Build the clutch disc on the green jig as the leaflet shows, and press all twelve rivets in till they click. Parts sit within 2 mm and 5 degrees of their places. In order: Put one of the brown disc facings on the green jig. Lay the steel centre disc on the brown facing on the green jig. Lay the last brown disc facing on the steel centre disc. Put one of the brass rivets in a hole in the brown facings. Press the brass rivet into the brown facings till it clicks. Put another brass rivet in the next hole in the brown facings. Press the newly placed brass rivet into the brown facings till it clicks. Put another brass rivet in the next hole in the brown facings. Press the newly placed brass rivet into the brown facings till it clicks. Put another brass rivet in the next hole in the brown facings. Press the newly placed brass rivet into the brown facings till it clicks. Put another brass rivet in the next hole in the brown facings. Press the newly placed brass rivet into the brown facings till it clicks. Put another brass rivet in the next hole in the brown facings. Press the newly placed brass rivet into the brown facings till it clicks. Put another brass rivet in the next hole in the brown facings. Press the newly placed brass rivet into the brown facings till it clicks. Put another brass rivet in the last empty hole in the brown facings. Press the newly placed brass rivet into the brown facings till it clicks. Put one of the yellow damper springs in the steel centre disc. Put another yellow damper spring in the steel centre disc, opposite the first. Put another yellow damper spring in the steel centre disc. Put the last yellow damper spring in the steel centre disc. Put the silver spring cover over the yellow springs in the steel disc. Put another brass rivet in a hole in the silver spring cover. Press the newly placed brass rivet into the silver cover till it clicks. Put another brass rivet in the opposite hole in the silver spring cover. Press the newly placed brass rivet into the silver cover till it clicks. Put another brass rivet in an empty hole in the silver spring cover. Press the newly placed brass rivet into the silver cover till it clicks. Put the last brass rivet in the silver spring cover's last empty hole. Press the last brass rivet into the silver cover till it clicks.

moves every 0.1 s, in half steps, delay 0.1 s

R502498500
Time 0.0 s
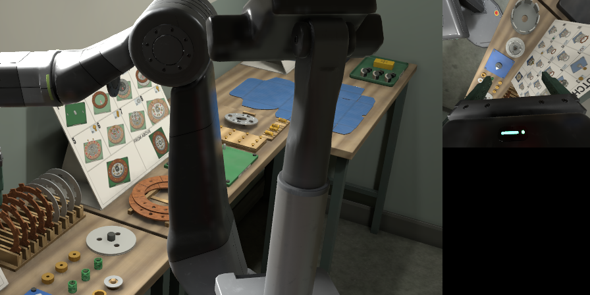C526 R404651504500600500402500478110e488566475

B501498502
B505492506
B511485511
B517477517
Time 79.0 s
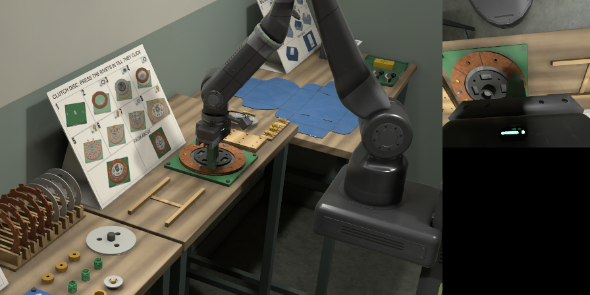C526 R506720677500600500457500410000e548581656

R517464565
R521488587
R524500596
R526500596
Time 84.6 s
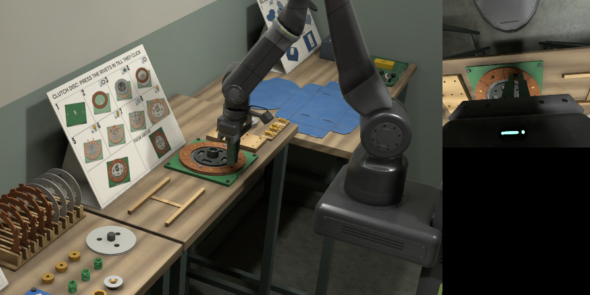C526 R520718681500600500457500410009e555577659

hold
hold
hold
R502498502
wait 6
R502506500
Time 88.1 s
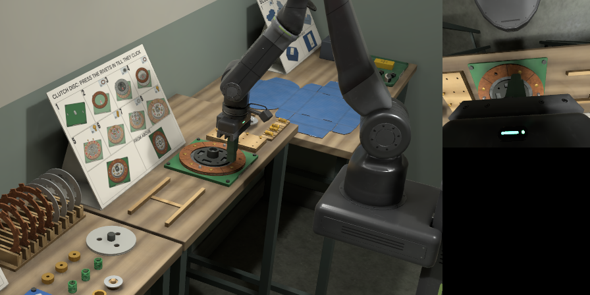C526 R519716685500600500457500409000e555577660

R484488602
R483500610
R483500610
R483500610
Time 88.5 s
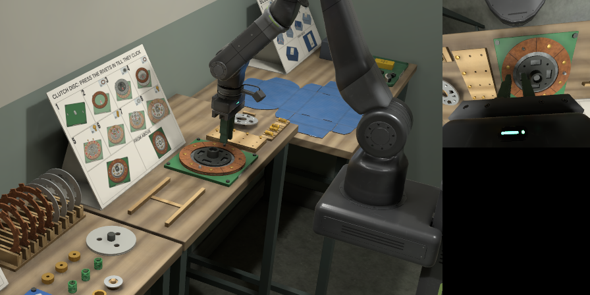C526 R515714708500600499457499410021e556579671

R482500608
R484502604
R485506595
R491518563
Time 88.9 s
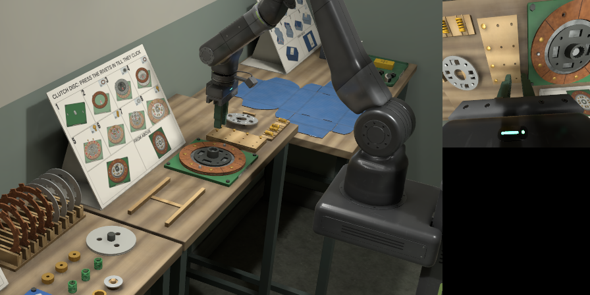C526 R511714731500600499457499410021e552585685

R496526526
R498518504
hold
R502500498
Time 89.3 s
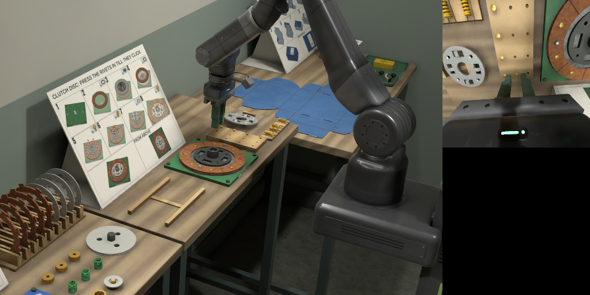C526 R510719737500600500457500410021e549590691

hold
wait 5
R502504498
R502512498
R502516500
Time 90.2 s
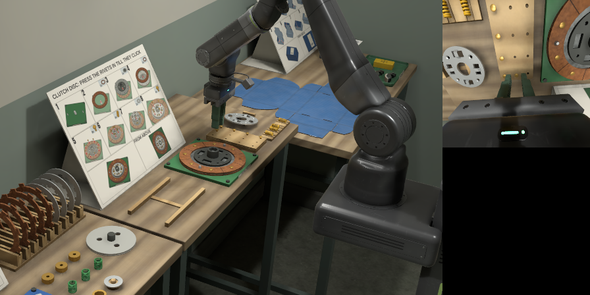C526 R510719737500600500457500410021e549590691

R502514500
hold
hold
R500498498500500500479
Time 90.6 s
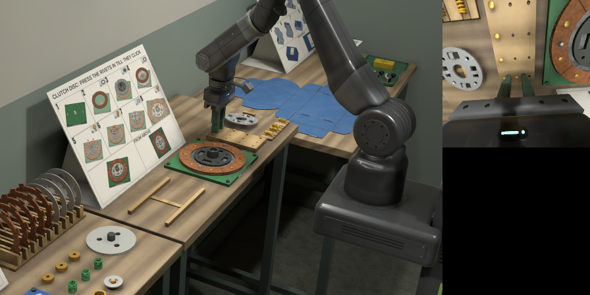C526 R510722737500600500457500410021e547591692

hold
hold
hold
hold
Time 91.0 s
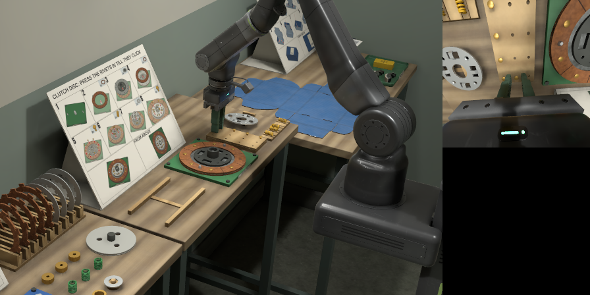C526 R510722737500600500457500410013e547591692

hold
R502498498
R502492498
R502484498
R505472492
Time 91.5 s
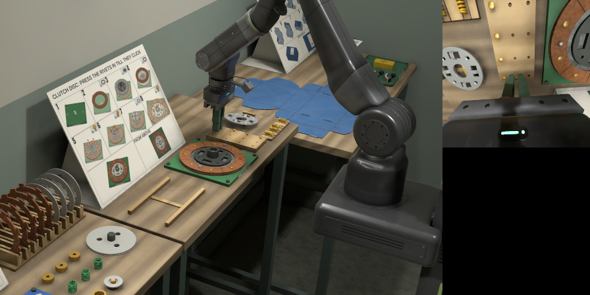C526 R510721737500600500457500410008e547591692

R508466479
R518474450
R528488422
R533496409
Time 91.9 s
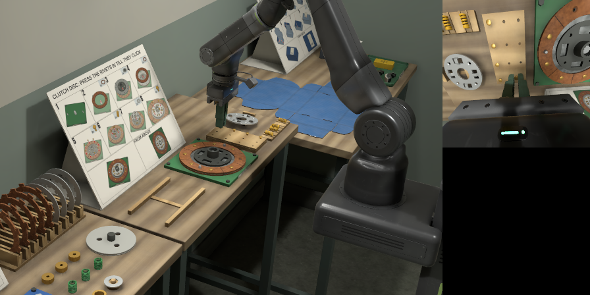C526 R513716730500600500457500410008e551586687

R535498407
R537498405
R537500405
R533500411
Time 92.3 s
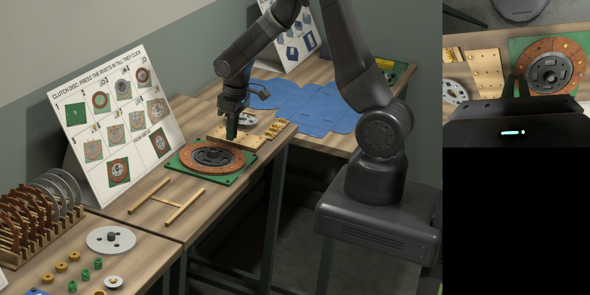C526 R520715709500600500457500410010e556579676

R530502421
R522508446
R512514471
R505512488
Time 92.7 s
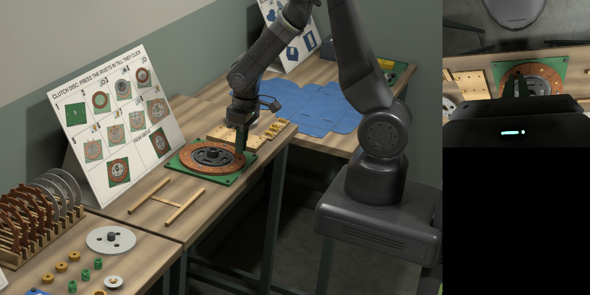C526 R526717695500600500457500410008e559576667

hold
hold
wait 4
R502506500
R502512500
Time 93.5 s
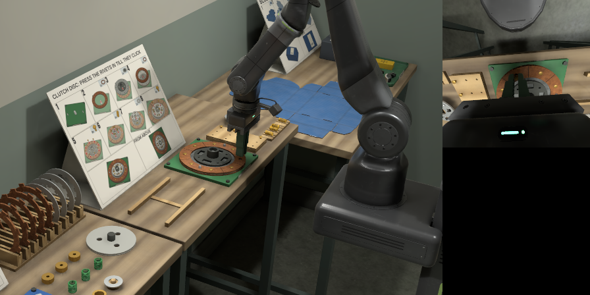C526 R526718694500600500457500410008e557577667

R502514500
R500512500500500500510
R500508500500500500507
hold
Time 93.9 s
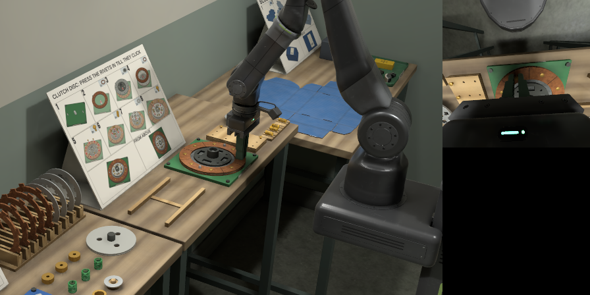C526 R526721694500600500457500410008e555578668

hold
R502496500
R502490500
R502486500
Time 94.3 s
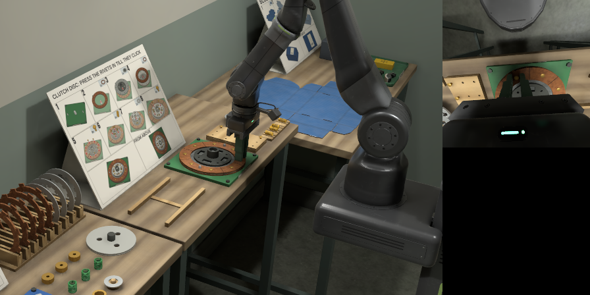C526 R526721694500600500457500410015e554578668

R502488498
hold
hold
R502500500500500500485
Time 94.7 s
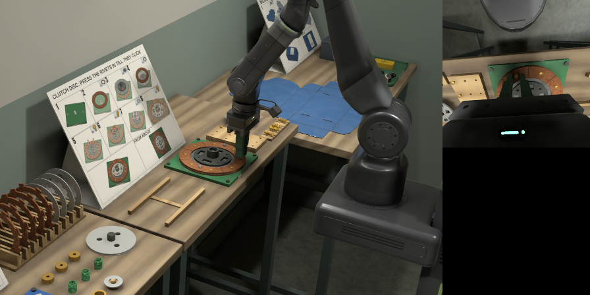C526 R526719694500600500457500410015e556577667

hold
hold
hold
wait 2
R502500500
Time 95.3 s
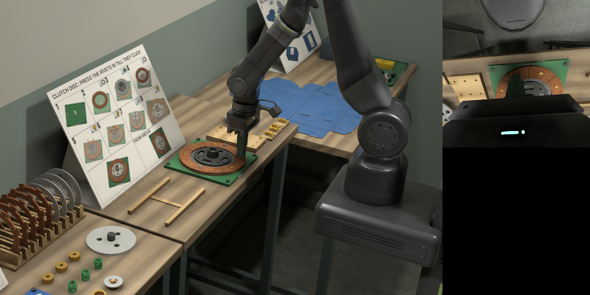C526 R526719694500600500457500410000e556577667

R502508500
R502516500
R500518500
R500518500
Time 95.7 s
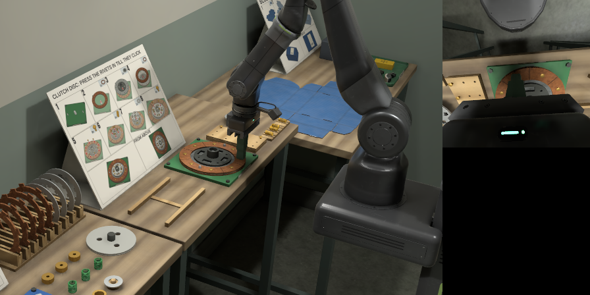C526 R526721694500600500457500410000e555578668

R500518500
hold
hold
R500504500
R502488502500504500540
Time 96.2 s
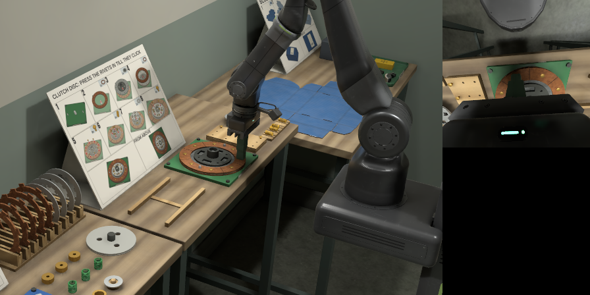C526 R526721694500600500457500409000e554579668

R507476513500514500540
R514470525500524500540
R517480533500532500540
R519494537502536500532
